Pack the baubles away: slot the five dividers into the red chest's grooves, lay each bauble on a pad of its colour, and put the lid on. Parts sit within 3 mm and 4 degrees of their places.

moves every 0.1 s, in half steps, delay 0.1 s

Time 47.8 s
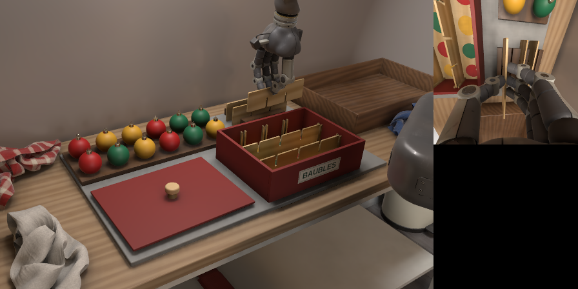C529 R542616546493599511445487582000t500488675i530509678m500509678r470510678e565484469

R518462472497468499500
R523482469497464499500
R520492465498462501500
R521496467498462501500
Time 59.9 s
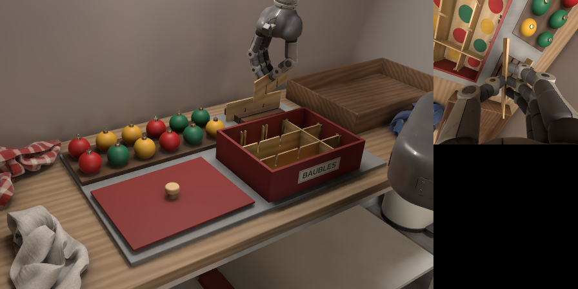C529 R540608541488599505415487550000t500488675i530509677m500509678r470509678e568478464

R515500450496464501500
R517500449497464502500
R516500447498464501500
R516500447497462499500
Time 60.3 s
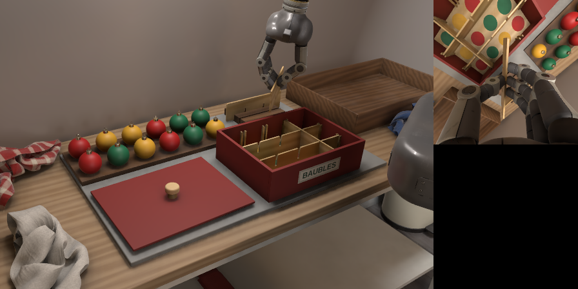C529 R543608529487599500404487524000t500488675i530509677m500509678r470509678e575473461

R515498450497462499500
R515500450497464499500
R517500449497464499500
R514500448497462499500
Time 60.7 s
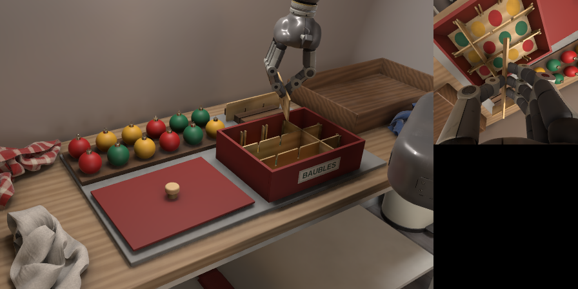C529 R547608517488599495401488496000t500488675i530509677m500509678r470509678e580469457

R514500448497462499500
R515502450497464499500
R515504450497466499500
R513506454499468498500
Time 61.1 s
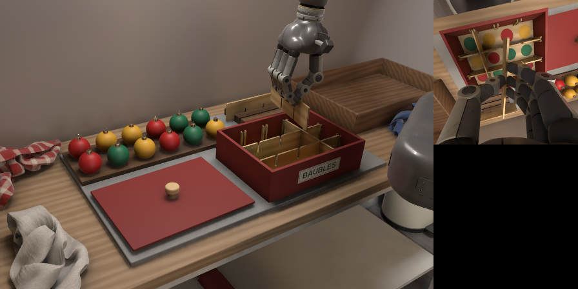C529 R550608506490599491406488468000t500488675i530509677m500509678r470509678e584466454

R510510460499472498500
R508510468497478499500
R507512481497486499500
R503514491499492498500
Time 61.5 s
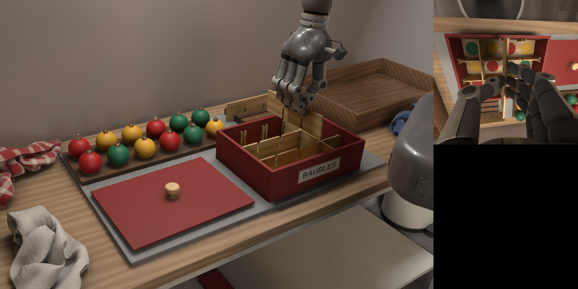C529 R552610498493599488414488450000t500488675i530509677m500509678r470509678e585464451

hold
R499502498500500500500
hold
hold
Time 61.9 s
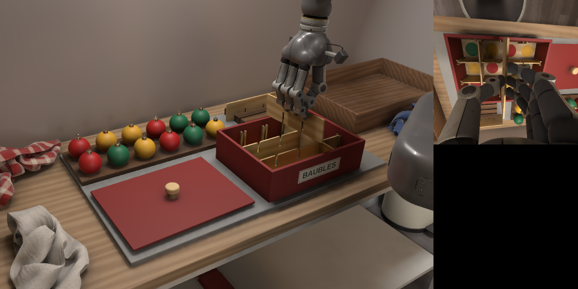C529 R552612497494599488415488448000t500488675i530509677m500509678r470509678e585465452

R501508502499500503500
R501516502498500504500
R499520503
R498520504
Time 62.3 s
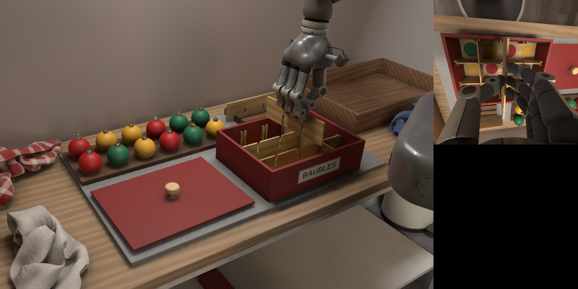C529 R553614497492599487416486448000t500488675i530509677m500509678r470509678e585466454

R497516502
R497512502
R501512502504500502500
R502516499505500504500
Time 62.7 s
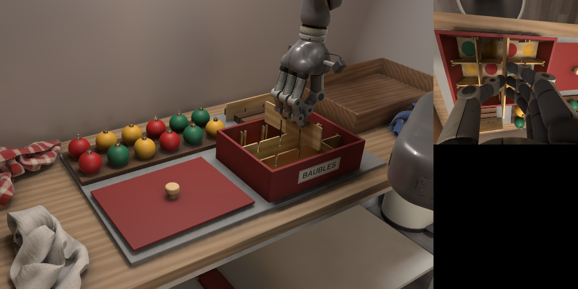C529 R552618498492599487416486448000t500488675i530509677m500509678r470509678e584468457

R504524495508500505500
R504534495508500505500
R502542496505500504500
R501546497
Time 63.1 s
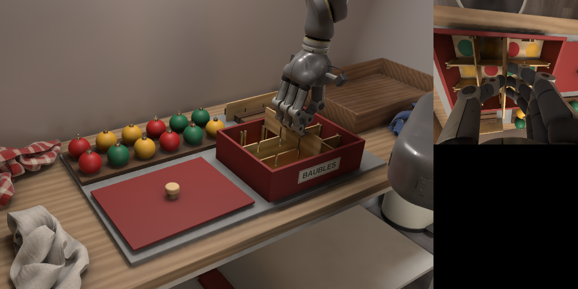C529 R553624497489599492416486447000t500488675i530509677m500509678r470509678e584469460

R501546497
R500544500
R500534500
R500522500
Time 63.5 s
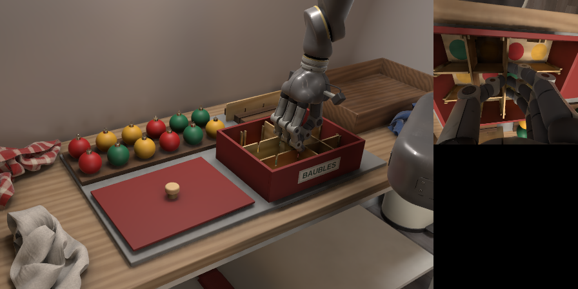C529 R553635497488599492416486447000t500488675i530509677m500509678r470509678e582475468

R500512500
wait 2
Rt500519491i500490496m500490496r500490496
Rt500507498i500496499m500496499r500496499
Rt500499500i500501500m500501500r500501500
Rt500498500i500502500m500502500r500502500
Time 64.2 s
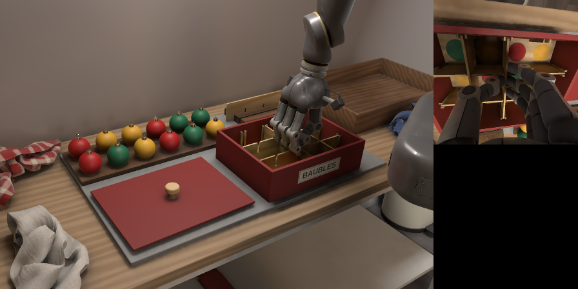C529 R553637497488599492416486447000t500487676i530510678m500510678r470510678e582477470

Rt500497499i500503499m500503499r500503499
hold
hold
Ri500502500m500502500r500502500
